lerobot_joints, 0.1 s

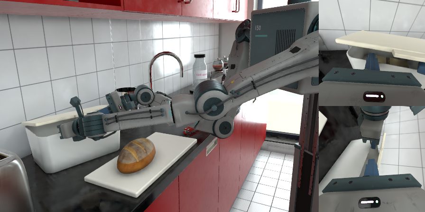R joints 21 -7 99 -8 -49 90, 756 -202 187, 94 -3 -33, 33 -1 95, 0. L joints 60 -20 20 66 -37 96, 868 -179 160, 55 -79 -27, -82 -57 0, 0. Torso joints 874. Camera 754 797 480, -24 -94 -26, -97 26 -4
{"right_j1.pos": 21.1, "right_j2.pos": -6.9, "right_j3.pos": 99.5, "right_j4.pos": -8.0, "right_j5.pos": -49.3, "right_j6.pos": 90.4, "right_grip.pos": 0, "left_j1.pos": 60.4, "left_j2.pos": -19.6, "left_j3.pos": 19.7, "left_j4.pos": 65.7, "left_j5.pos": -36.7, "left_j6.pos": 96.4, "left_grip.pos": 0, "t1.pos": 874.2}

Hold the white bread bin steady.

{"right_j1.pos": 24.4, "right_j2.pos": -7.6, "right_j3.pos": 100.7, "right_j4.pos": -12.6, "right_j5.pos": -54.5, "right_j6.pos": 93.4, "right_grip.pos": 0, "left_j1.pos": 61.2, "left_j2.pos": -19.4, "left_j3.pos": 17.6, "left_j4.pos": 67.3, "left_j5.pos": -36.2, "left_j6.pos": 94.7, "left_grip.pos": 0, "t1.pos": 874.2}
